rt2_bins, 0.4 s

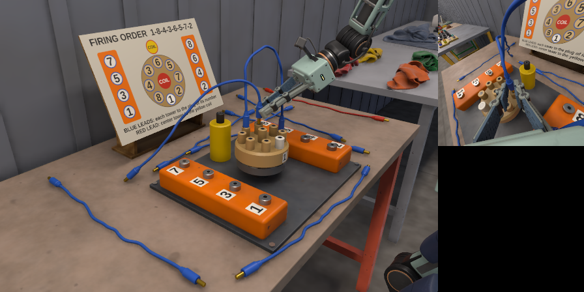R 516 126 975, 46 69 -55, 83 -56 0, 16. Base. Camera 34 881 1311, 58 -68 -45, -76 -64 0

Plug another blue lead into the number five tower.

0 127 128 123 128 128 128 255 128 128 128
